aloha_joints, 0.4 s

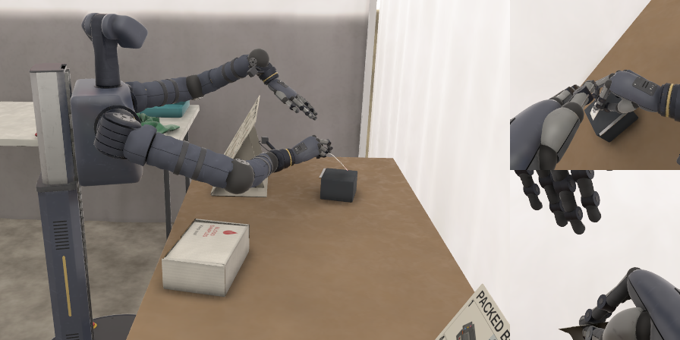R joints 70 14 -90 76 -34 -60 134, 741 33 938, 83 37 -41, 53 -31 79, 0, tips 14 41 124, 24 48 125, 6 57 124, -10 42 56, -22 41 51. L joints 88 34 -64 86 77 -79 14, 623 118 1032, 0 0 -100, -81 58 0, 28, tips 56 -104 74, 26 -144 97, 5 -150 106, -18 -145 97, -40 -123 85. Torso joints 600. Base. Camera 81 -1728 1516, 22 92 -33, 97 -23 1
[1.538, 0.602, -1.119, 1.508, 1.351, -1.372, 0.246, 0.29, 0.056, -0.104, 0.074, 0.026, -0.144, 0.097, 0.005, -0.150, 0.106, -0.018, -0.145, 0.097, -0.040, -0.123, 0.085, 1.214, 0.245, -1.574, 1.329, -0.598, -1.044, 2.334, 0.00, 0.014, 0.041, 0.124, 0.024, 0.048, 0.125, 0.006, 0.057, 0.124, -0.010, 0.042, 0.056, -0.022, 0.041, 0.051, 0.600, 0.000, 0.000, 0.000]

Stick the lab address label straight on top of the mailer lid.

[1.538, 0.602, -1.119, 1.508, 1.351, -1.373, 0.246, 0.29, 0.056, -0.104, 0.075, 0.026, -0.143, 0.097, 0.005, -0.153, 0.102, -0.018, -0.144, 0.097, -0.040, -0.123, 0.085, 1.245, 0.311, -1.566, 1.422, -0.580, -1.049, 2.294, 0.01, 0.018, 0.054, 0.119, 0.022, 0.043, 0.123, 0.006, 0.054, 0.122, -0.010, 0.044, 0.055, -0.022, 0.042, 0.051, 0.600, 0.000, 0.000, 0.000]
